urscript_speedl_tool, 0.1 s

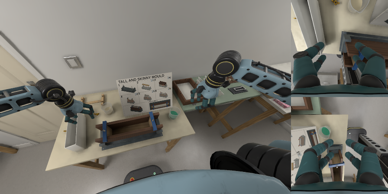R 267 397 290, -1 100 0, 23 0 -97, 28, tips 19 -22 131, 19 22 131, -19 22 131, -19 -22 131. L -335 473 254, 2 100 5, 94 -4 33, 72, tips 19 44 131, 19 -44 131, -19 -44 131, -19 44 131. Base. Head -13 50. Camera 1574, 0 77 64, 100 0 0

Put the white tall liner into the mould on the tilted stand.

speedl(in_tool([0.000, 0.000, 0.000, 0.00, 0.00, 0.00]), a=5) # right
rq_move(191) # right
set_thumb([0.000, 0.000, 0.000]) # right
set_index([0.000, 0.000, 0.000]) # right
set_middle([0.000, 0.000, 0.000]) # right
set_ring([0.000, 0.000, 0.000]) # right
speedl(in_tool([0.086, -0.234, 0.024, 0.05, -0.08, -0.07]), a=5) # left
rq_move(91) # left
set_thumb([0.000, 0.000, 0.000]) # left
set_index([0.000, 0.000, 0.000]) # left
set_middle([0.000, 0.000, 0.000]) # left
set_ring([0.000, 0.000, 0.000]) # left
set_base([0.000, 0.000, 0.00])
set_head([0.00, 0.00])
